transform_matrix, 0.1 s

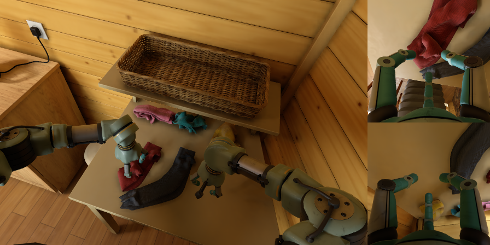R 504 -286 129, 5 0 -100, 79 61 4, 50, tips 0 -33 146, 29 16 147, -28 16 146. L 542 14 87, 0 0 -100, 61 -80 0, 58, tips 0 37 147, 32 -19 146, -32 -19 147. Base. Camera 178 -199 874, 61 5 -79, 17 -98 7
right matrix: -0.611 0.790 0.050 0.504 0.791 0.612 -0.003 -0.286 -0.033 0.038 -0.999 0.129; gripper: 0.050; thumb: 0.000 -0.033 0.146; index: 0.029 0.016 0.147; middle: -0.028 0.016 0.146
left matrix: 0.796 0.605 0.001 0.542 0.605 -0.796 0.003 0.014 0.002 -0.002 -1.000 0.087; gripper: 0.058; thumb: 0.000 0.037 0.147; index: 0.032 -0.019 0.146; middle: -0.032 -0.019 0.147
base: 0.000 0.000 0.000

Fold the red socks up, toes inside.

right matrix: -0.611 0.790 0.050 0.504 0.791 0.612 -0.003 -0.286 -0.033 0.037 -0.999 0.129; thumb: 0.000 -0.034 0.146
left matrix: 0.796 0.605 -0.001 0.541 0.605 -0.796 0.003 0.021 0.001 -0.003 -1.000 0.100; middle: -0.033 -0.019 0.147
